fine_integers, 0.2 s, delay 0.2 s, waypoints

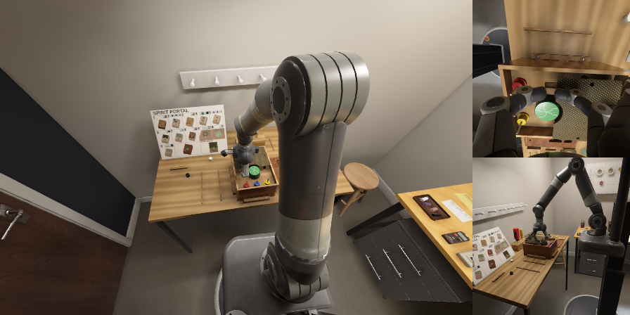R 496 76 143, -1 4 -100, 100 6 -1, 13, tips 0 -21 160, 30 126 155, 0 16 161, -30 122 160. Base. Head -5 50. Camera 16 150 823, 63 -6 -77, -9 -100 0
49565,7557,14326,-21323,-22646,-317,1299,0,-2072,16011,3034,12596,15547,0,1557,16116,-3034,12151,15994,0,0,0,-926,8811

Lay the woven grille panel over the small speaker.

49573,7530,14241,-21330,-22640,-357,0,0,496,14079,3034,12677,15575,0,-2241,13019,-3034,12219,15937,2,0,4,-943,8807
